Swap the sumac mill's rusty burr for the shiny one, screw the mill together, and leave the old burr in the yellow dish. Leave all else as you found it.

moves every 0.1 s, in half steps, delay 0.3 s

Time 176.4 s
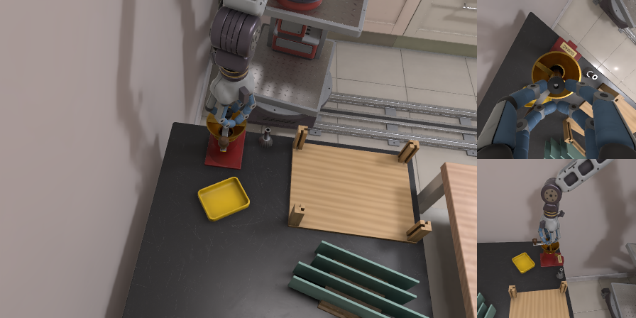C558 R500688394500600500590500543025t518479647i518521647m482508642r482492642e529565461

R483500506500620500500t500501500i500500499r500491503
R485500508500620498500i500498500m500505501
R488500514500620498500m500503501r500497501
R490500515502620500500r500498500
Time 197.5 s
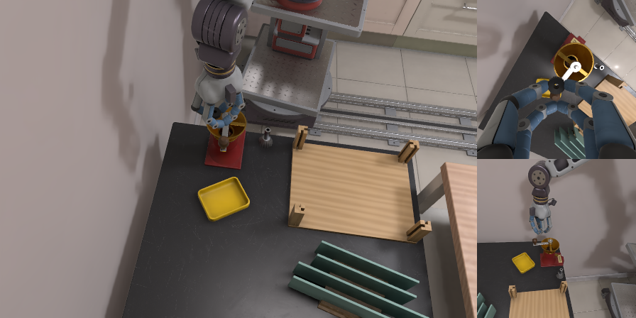C558 R492677382500600500589500546020t518482647i518518646m482506643r482495643e526568458

R454576440500576500500
R459586447500576502500
R466592454498576502500
R471600463498576500500
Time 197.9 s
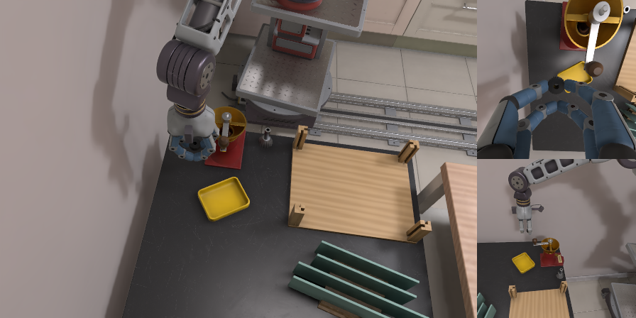C558 R479688366501600501599500489020t518482647i518518646m482506643r482495643e517587444

R478600475498574500500
R487600481500568500500
R492586489500554500500
R495572495500536500500
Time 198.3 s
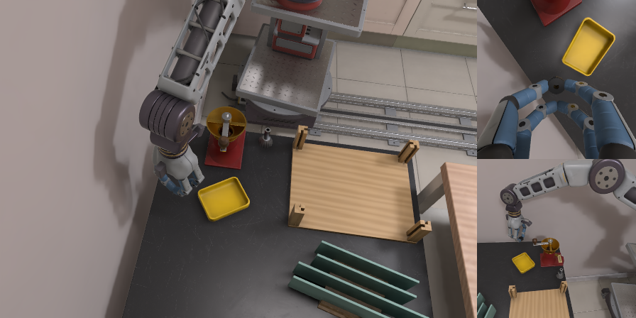C558 R471708357500600500578500437020t518482647i518518646m482506643r482495643e511609434

R498548498498518502500
R500530500
R502512502
R502504500500500500500
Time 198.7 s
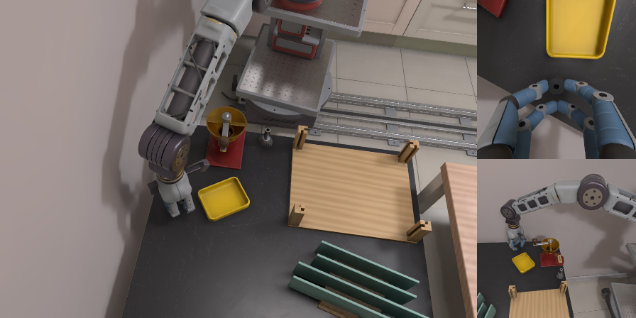C558 R469727354501600501547500412020t518482647i518518646m482506643r482495643e508625430

hold
hold
hold
hold
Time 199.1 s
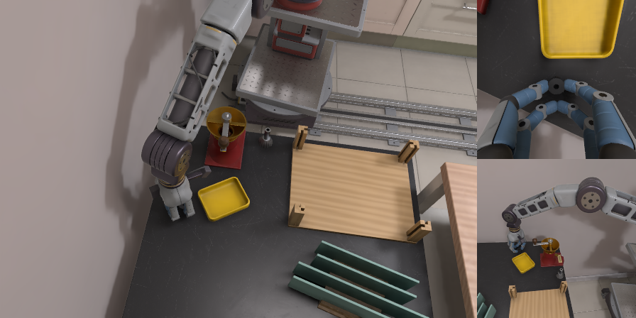C558 R469731354500600500544500410020t518482647i518518646m482506643r482495643e508627430

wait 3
Rt500510497i500487496m500493497r500506497
Rt500501500i500499500m500499500r500501500
R500500500500498500500t500499500i500501500m500501500r500499500
hold
Rt500499499i500500499m500501499r500499499
R502498500i500500499r500499500
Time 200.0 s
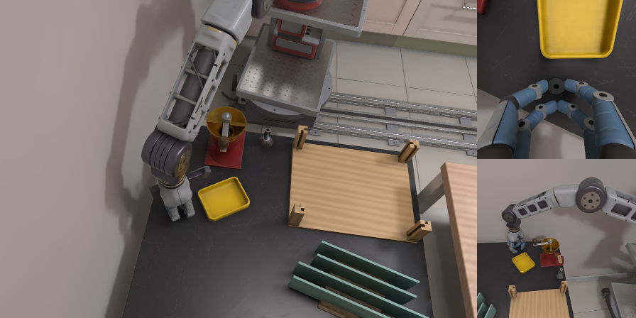C558 R469731354500600500544500410023t518481647i518520647m482507644r482494643e508627430

R502486500t500495499i500504499m500505500r500495500
R500468500t500491500i500509500m500514503r500485503
R500446502500508500500t500490500i500511500m500518503r500481503
R505428505502518500500t500494500i500507500m500516502r500483502
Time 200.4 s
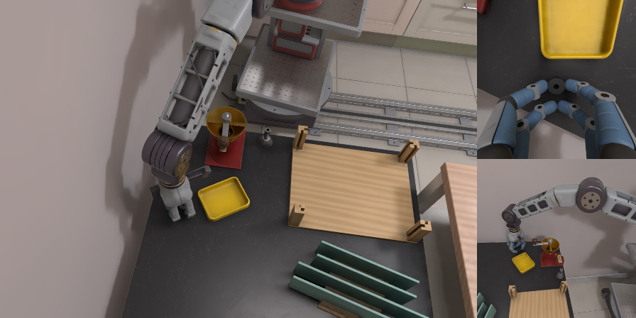C558 R469730354500600500545500411025t518479647i518521646m482508643r482493643e508627430

R511408511504526499500t500498500i500503500m500510501r500489501
R518396518504530499500i500499500
R526392529504530499500i500499500m500503501
R536396540504530499500
